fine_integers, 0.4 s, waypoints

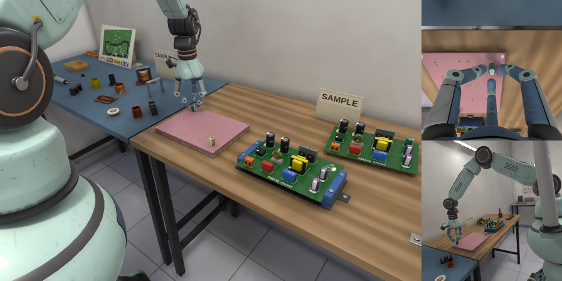R 466 295 55, 0 0 -100, 95 -32 0, 24, tips 0 -19 147, 17 10 147, -18 10 147. Base. Camera -7 -439 467, 49 67 -55, 78 -62 -6
46562,29510,5469,25454,18334,32,2429,0,-1923,14701,1722,1039,14704,-1838,1036,14660,0,0,0

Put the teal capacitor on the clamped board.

46562,29510,4269,25344,18448,15,0,0,-973,14708,964,540,14716,-1134,721,14666,18,-16,0
